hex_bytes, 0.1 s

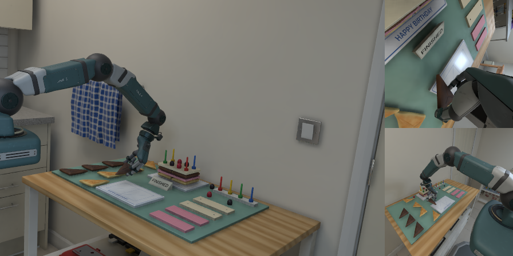R -217 492 1560, -68 72 13, 30 45 -84, 35, tips 15 12 125, 15 81 126, 6 44 71. Base. Camera 572, 2 19 98, 100 -10 0

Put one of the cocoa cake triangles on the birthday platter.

7CE87B8057F183F967A6D800800800800800800800800800800800800
